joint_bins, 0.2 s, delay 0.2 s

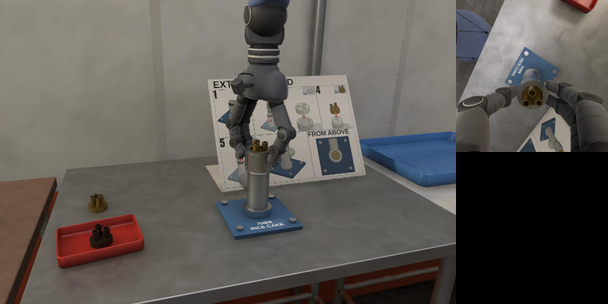R joints 124 23 -118 100 -71 28 152, 777 -78 156, 0 1 -100, 98 21 1, 51, tips 0 -38 177, 15 35 178, -15 36 178. Torso joints 519. Camera 208 360 401, 80 -51 -33, -53 -85 1

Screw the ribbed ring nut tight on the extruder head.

131 127 128 127 127 131 127 164 128 118 128 128 138 128 128 138 128 129
